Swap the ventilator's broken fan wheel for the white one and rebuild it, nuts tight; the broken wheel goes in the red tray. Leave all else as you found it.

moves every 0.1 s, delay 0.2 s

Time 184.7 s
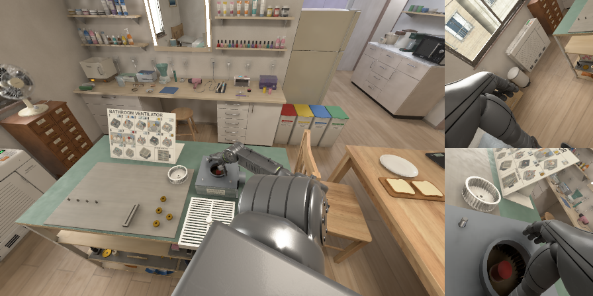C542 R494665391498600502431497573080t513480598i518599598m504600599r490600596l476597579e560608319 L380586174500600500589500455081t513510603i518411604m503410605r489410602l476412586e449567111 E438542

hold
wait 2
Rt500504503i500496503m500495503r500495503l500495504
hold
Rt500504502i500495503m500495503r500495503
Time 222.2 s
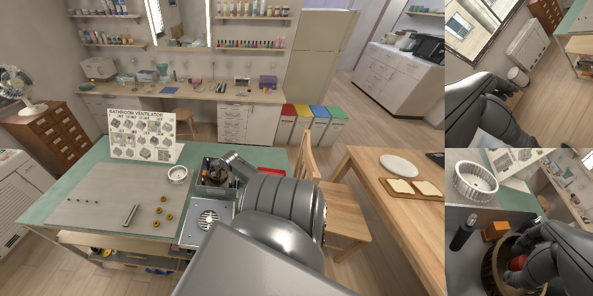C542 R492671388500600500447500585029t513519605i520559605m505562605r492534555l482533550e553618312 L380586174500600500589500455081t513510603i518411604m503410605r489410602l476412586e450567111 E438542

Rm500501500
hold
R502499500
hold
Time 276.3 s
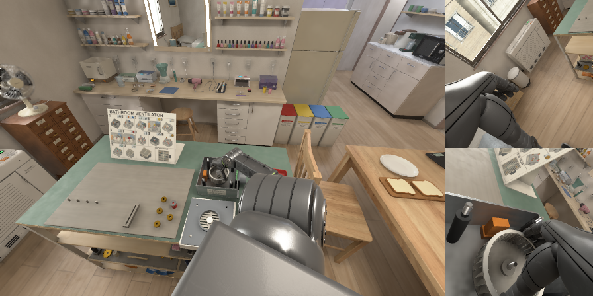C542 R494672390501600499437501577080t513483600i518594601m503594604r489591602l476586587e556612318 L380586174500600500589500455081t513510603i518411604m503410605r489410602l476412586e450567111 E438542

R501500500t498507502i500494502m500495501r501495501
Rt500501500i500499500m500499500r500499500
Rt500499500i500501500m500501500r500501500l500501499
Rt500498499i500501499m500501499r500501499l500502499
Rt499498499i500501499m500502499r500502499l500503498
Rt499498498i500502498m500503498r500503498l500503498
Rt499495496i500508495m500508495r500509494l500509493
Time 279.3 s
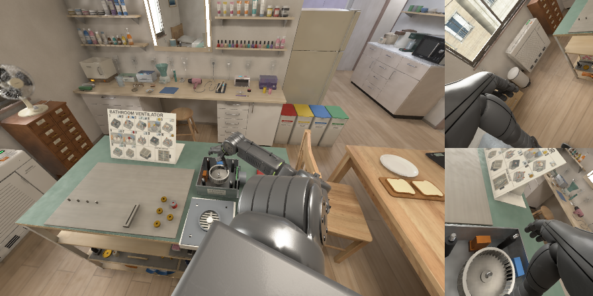C542 R494652390501600499437501577080t513475595i518604595m503605596r489604593l476600576e562606320 L380586174500600500589500455081t513510603i518411604m503410605r489410602l476412586e449567111 E438542

Rt501512506i501488506m502487507r502441463l506438486
R501499499t499508504r500467460l505452462
Rr500491479
Rr501499494l500498482
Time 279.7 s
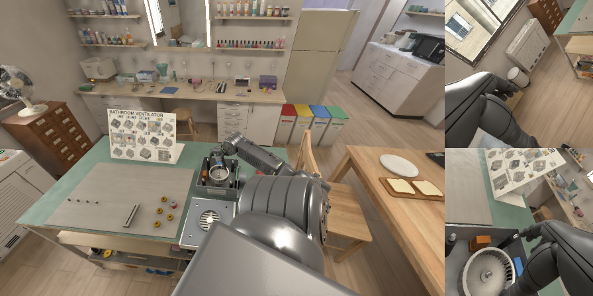C542 R494652390501600499437501577080t514485602i520592603m505594603r491542581l480551587e562606320 L380586174500600500589500455081t513510603i518411604m503410605r489410602l476412586e449567111 E438542

Rr501500498
R497500497t500508501i500490501m500494500r501501496l500501498
R491501493500498500500t500513501i500484501m500488500l501500499
R482503486500497500500t500513501i500485501m500487500r500500498
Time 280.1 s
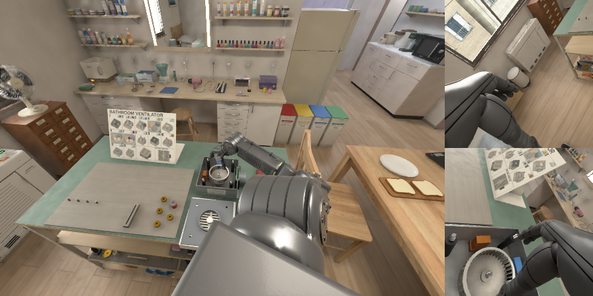C542 R494652390501600499437501577080t513489603i520589604m506590605r491533559l482533551e562606320 L380586174500600500589500455081t513510603i518411604m503410605r489410602l476412586e449567111 E438542

R472504479500495500500i500487500m500488500
R462506472500494500500t500504499i500488500m500488500
R454506467500493500500t500503498i500495500m500488500
R449507463500492501500t500509499i500496500m500495500
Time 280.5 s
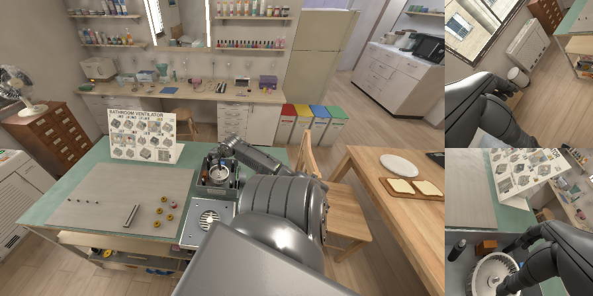C542 R490653387501600499435501576057t513503606i519572605m506576605r492534555l482533550e560607320 L380586174500600500589500455081t513510603i518411604m503410605r489410602l476412586e449567111 E438542

R446507461500492501500t500511500m500495500
R445509460500492501500t500504500i500496500m500498500
R445510460500491501500t500501500i500499500
R447515461500491501500t500501500
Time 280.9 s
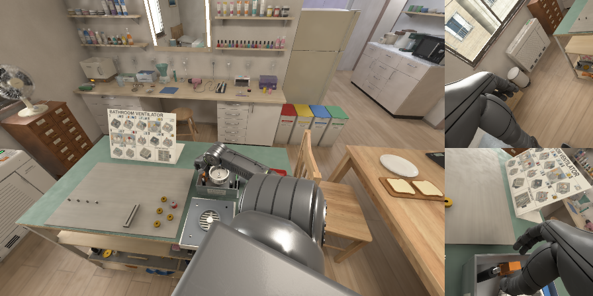C542 R472655374501600500428501569039t513512604i519564605m506565605r492534555l482533550e551614320 L380586174500600500589500455081t513510603i518411604m503410605r489410602l476412586e449567111 E438542

R450522463500491501500t500508499i500497499m500496499r500500499l500500499
R455527467500492501500t500502500i501500500m500499500r499500500l500501500
R460528471500493501500t500503500i500499500m500498500l500501500
R468524476500494501500t500499501i500502501m500501501r500500501l500500501
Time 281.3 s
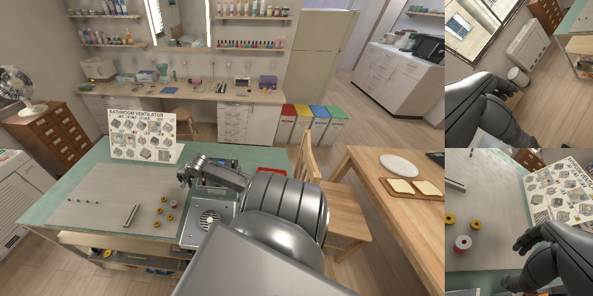C542 R454661361501600500421501562033t513516604i520561605m506562605r492534555l482533550e540620318 L380586174500600500589500455081t513510603i518411604m503410605r489410602l476412586e450567111 E438542

R476519482500495501500
R485512488i500501500m500501500
hold
hold
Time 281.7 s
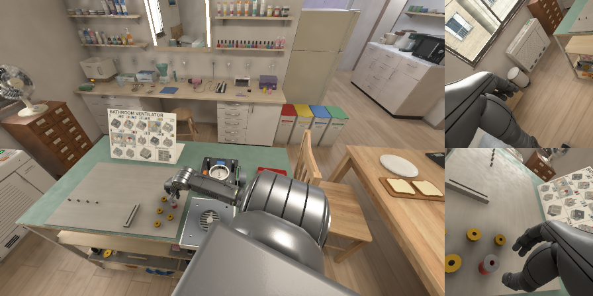C542 R445668354501600500418501557034t513516605i520563606m506562605r492534556l482533550e534623315 L380586174500600500589500455081t513510603i518411604m503410605r489410602l476412586e450567111 E438542

hold
R501500500
hold
R501501500
R501507500
R501515499
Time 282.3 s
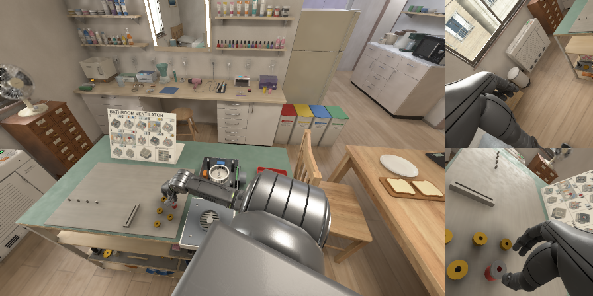C542 R442670353500600500417500556034t513516605i520563605m506563605r492534556l482533550e532623314 L380586174500600500589500455081t513510603i518411604m503410605r489410602l476412586e450567111 E438542

R502522499
R501524499
R501523499
R501520499
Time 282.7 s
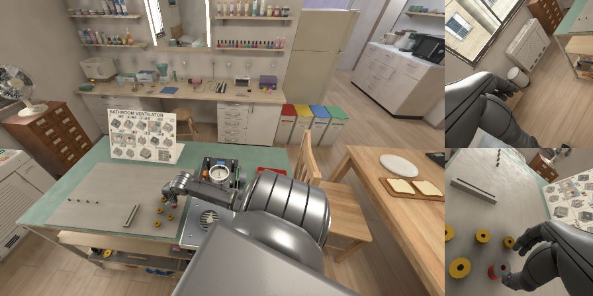C542 R442674352500600500417500556034t513516605i520563605m506563605r492534556l482533550e532624313 L380586174500600500589500455081t513510603i518411604m503410605r489410602l476412586e450567111 E438542

R501513500
hold
R502502500
hold
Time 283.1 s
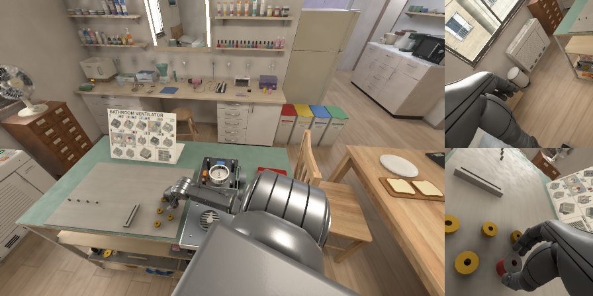C542 R443681352500600500417500556034t513516605i520563605m506563605r492534556l482533550e531625312 L380586174500600500589500455081t513510603i518411604m503410605r489410602l476412586e450567111 E438542

hold
hold
Rt500507499i500495500m500495500
hold
Rt500506500i500495500m500495500
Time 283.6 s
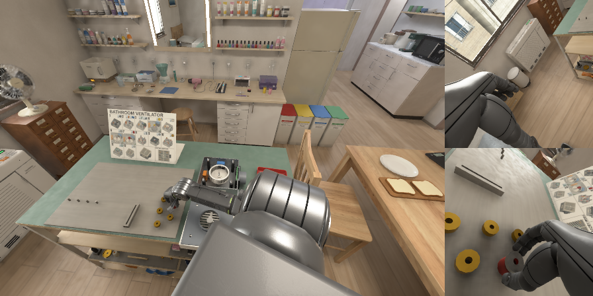C542 R443681352500600500417500556034t513516605i520563605m506563605r492534556l482533550e531625312 L380586174500600500589500455081t513510603i518411604m503410605r489410602l476412586e450567111 E438542

Rt500504500i500495500m500495500
Rt500498500i500495500m499500500
Rt500507498i500497499m500497499r500500499l500500499
Rt501516495i499495498m500494497r500500497l500500498
